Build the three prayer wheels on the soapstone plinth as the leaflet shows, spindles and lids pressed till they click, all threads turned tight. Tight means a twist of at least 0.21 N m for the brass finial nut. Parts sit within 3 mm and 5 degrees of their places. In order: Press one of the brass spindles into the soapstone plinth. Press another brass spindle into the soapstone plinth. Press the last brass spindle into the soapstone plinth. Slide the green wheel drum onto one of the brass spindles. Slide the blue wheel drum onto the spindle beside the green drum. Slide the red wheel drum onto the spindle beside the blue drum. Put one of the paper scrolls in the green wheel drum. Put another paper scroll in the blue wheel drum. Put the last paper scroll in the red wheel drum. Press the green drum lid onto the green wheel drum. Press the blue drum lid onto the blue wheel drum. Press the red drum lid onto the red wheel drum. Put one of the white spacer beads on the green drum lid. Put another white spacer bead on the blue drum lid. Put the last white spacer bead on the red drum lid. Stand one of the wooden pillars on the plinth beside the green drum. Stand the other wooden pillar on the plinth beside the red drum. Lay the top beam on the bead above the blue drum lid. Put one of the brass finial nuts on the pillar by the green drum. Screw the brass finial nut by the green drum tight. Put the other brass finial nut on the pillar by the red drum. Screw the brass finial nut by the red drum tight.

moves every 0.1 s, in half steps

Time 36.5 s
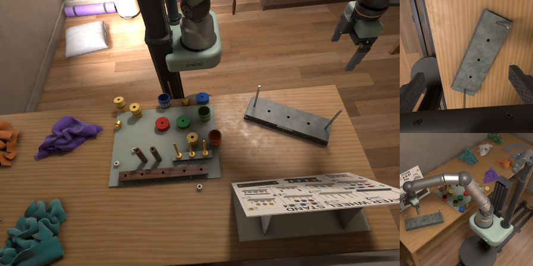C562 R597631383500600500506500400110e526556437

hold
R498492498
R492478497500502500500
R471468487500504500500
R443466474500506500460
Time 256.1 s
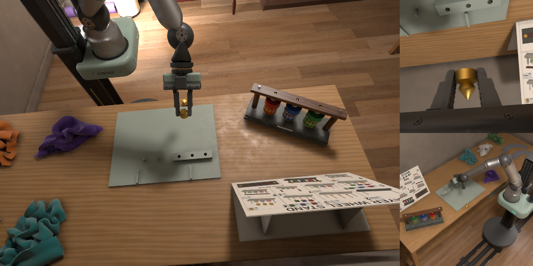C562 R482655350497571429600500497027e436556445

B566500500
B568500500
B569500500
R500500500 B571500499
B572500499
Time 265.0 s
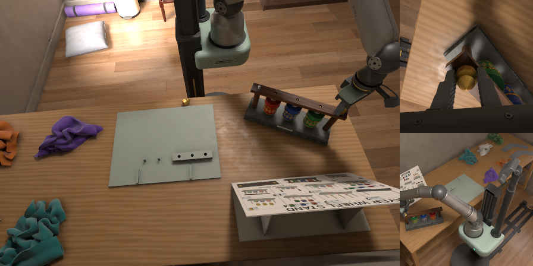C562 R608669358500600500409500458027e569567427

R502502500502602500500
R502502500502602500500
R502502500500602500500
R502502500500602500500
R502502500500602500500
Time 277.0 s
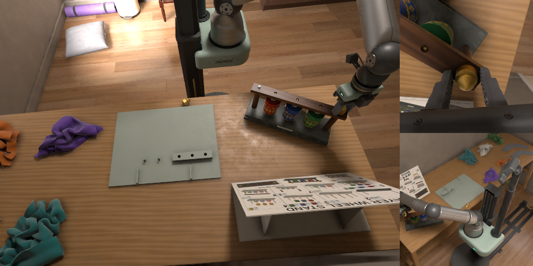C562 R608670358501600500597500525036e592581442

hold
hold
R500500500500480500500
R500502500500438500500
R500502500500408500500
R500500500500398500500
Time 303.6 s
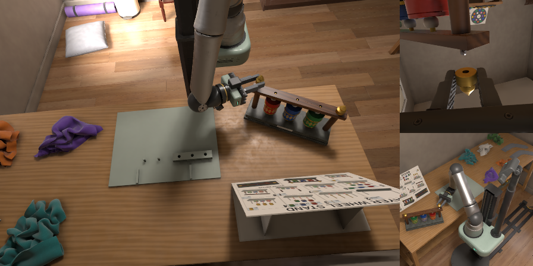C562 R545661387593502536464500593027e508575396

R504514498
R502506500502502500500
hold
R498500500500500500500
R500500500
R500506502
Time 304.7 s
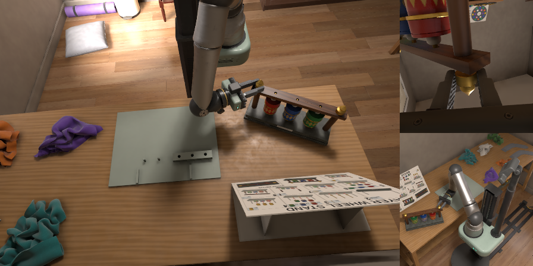C562 R545667387593500536464499593027e506581392

hold
hold
R500500500
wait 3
R500500500500500500511
hold
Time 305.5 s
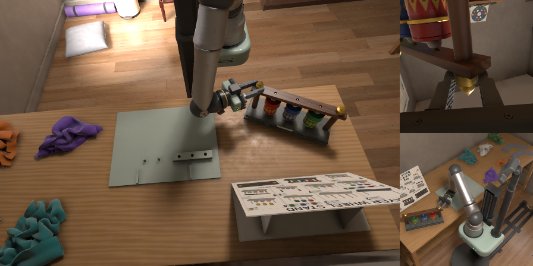C562 R546668387593500536464499593039e506582391

hold
R500502500495500513500
R498502500489500527500
R498500500485500534500
R498502500486500536500
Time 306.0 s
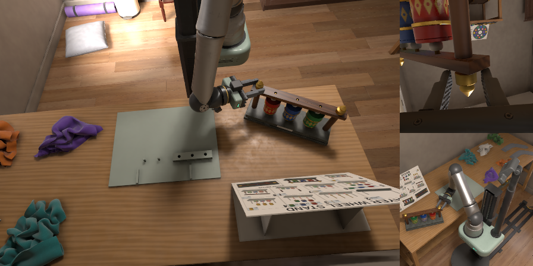C562 R545668387592518535465500594038e510574397

R500502500485500534500
R500500500485500534500
R498500498486500536500
R498502498486500536500
R498502500487500533500
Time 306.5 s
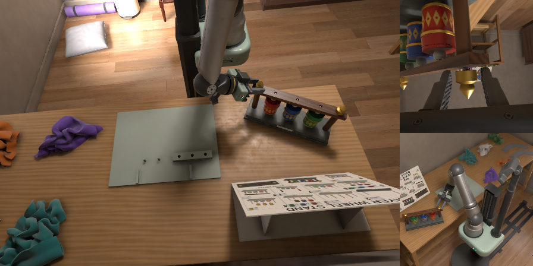C562 R545669387580551530465500594038e518561411

R498500500487500533500
R500500500486500536500
R500502500486500536500
R498502498486500536500
R498500498486500536500
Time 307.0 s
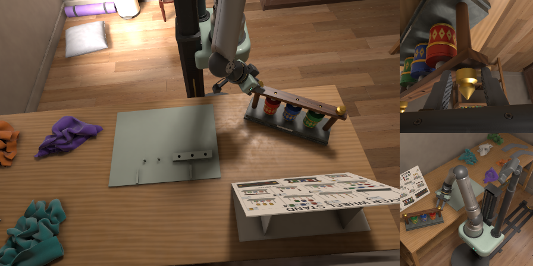C562 R544669387559578522465500594038e525551427

R500500500485500534500
R500500500485500534500
R498502500486500536500
R498502500488500535500
R500502498488500535500
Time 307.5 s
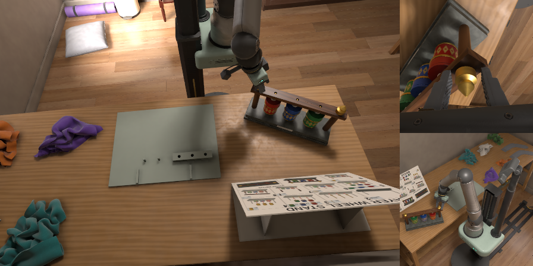C562 R544669387530595511465500594038e528546441

R500502500486500536500
R498500500485500534500
R498500498485498534497
R500500498488464521500
R502500500495422509500
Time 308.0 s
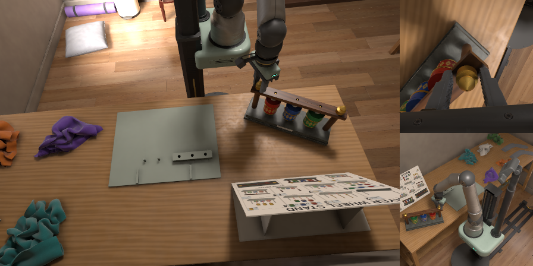C562 R544669386501600500455501589035e530545448

R498500500498400502500
R500500500500394500500
R500500502500394502500
R500500500500394502500
R500500500500394500500
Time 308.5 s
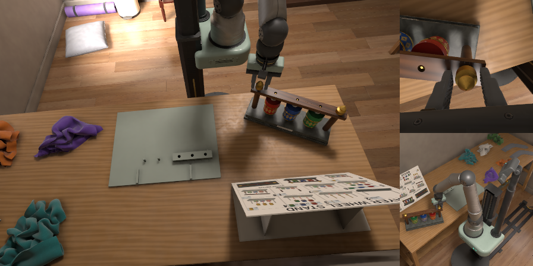C562 R544669387500600499401500511035e529545447

R500500500500392500500
R500500500500392500500
R500500500500394502500
R500500500500394502500
R500500500500394500500
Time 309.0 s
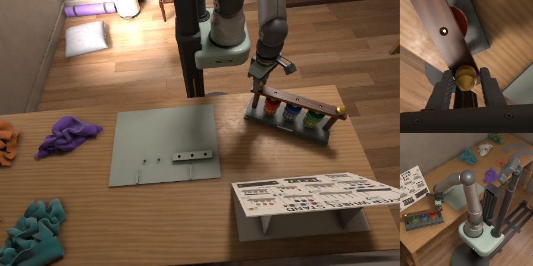C562 R544669387500600500438500421035e528545447

R500500500500392500500
R500500500500392500500
R500500500500394500500
R500500500500394500500
R500500500500394500500
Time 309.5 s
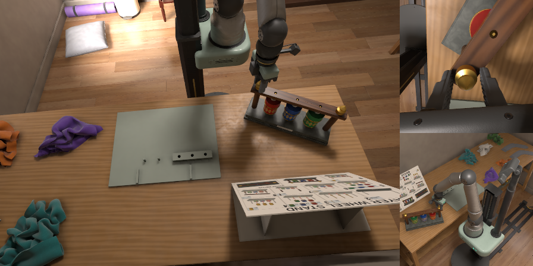C562 R544669387500600500535500406035e527545447

R500500500498392500500
R500500500498392500500e488500497
R498500500500394502500
R498500500500394502500
R502500500500396500500
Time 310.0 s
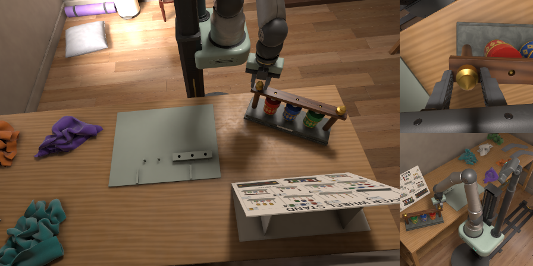C562 R544669387500600500598500480035e525545446

R500500500500430500500
R500500500500472500500
hold
R500500500500500500479
hold
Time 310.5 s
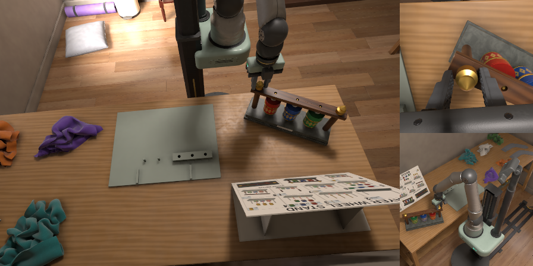C562 R544669387500600500599500512027e525545446

hold
hold
R498500500500504500500
R498500500500536500500
R498500500500576500500
R498502500500598498500
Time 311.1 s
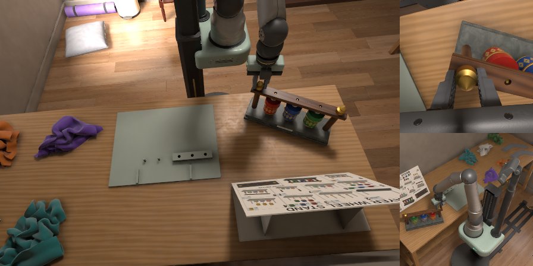C562 R544669387500600500599500484027e525545446

R498502500500604498500
R498502500500604500500
R498502500500604500500
R498502500500604500500
R498502500500604500500
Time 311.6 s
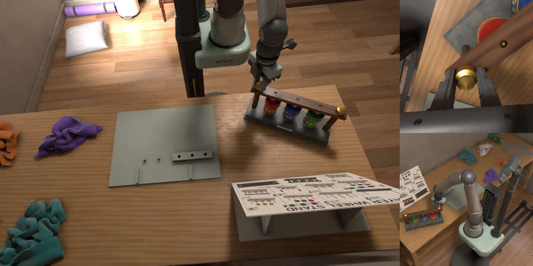C562 R544669387500600500543500410027e527545446

R498502500500604500500
R498502500500602498500
R498502500500602498500
R498502500500604500500
R498502500500604500500
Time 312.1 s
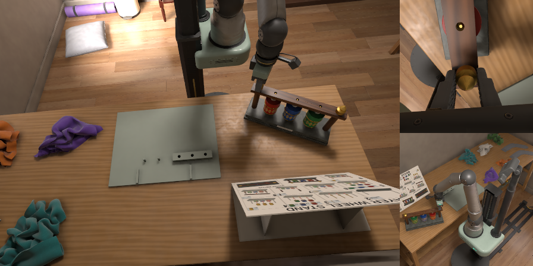C562 R544669387500600500449500414027e528545447

R498502500500602500500
R498502500500602500500
R498502500500602500500
R498502500500602500500
R498502500500604498500
